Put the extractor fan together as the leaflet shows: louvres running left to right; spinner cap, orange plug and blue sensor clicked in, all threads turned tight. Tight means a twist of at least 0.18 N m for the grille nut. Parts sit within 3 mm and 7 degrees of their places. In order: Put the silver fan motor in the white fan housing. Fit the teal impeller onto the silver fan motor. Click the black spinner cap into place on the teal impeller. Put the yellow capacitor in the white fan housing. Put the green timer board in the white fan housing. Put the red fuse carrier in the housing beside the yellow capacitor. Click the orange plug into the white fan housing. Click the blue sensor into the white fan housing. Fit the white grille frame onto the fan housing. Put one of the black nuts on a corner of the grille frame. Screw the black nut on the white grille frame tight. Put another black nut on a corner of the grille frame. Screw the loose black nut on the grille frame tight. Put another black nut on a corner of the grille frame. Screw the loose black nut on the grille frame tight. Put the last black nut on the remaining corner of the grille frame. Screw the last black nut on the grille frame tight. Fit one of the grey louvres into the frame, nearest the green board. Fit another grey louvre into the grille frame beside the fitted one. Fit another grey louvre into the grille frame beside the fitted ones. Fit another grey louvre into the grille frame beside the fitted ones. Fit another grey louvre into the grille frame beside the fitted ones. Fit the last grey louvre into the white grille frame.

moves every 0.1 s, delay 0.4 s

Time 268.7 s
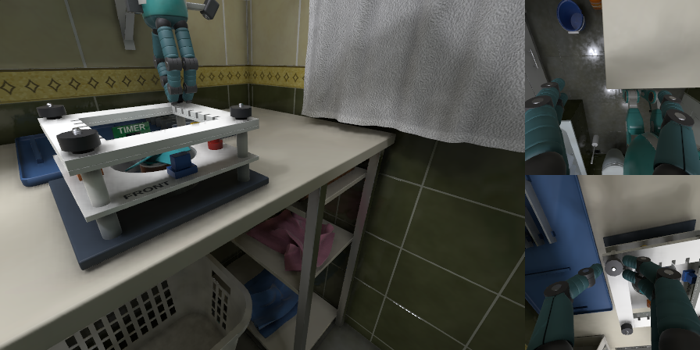C526 R463515354499600501569502428025t500479645i512521646m488521647e538466351 L402503243501600500577499564126t500575645i512426647m488426647e374472179 E460526

R500500501500519500500t500505498i500494499m500496498
R500500501500540501500t500510496i500491498m500492497
R500500501500554501500t500511495m500491496
R501500501500559501500t500508497i500494498m500493498e502497500
R501500500499560501500t500509496i500493497m500492497
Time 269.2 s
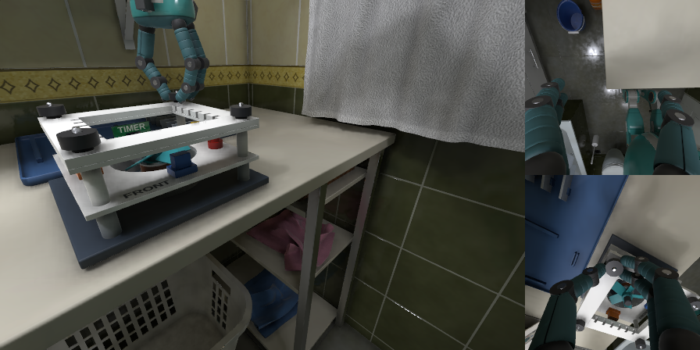C526 R463515354499600501596502471018t500483646i512519647m488517647e538465351 L402502243501600500577499564126t500575645i512426647m488426647e374472179 E460526

R501500500499559501500t500510496i500492497
R501500500499559501500t500512495i500492497m500491496
R501500499500560501500m500491497e501497500
R501500499500560501500
R500500499499559501500
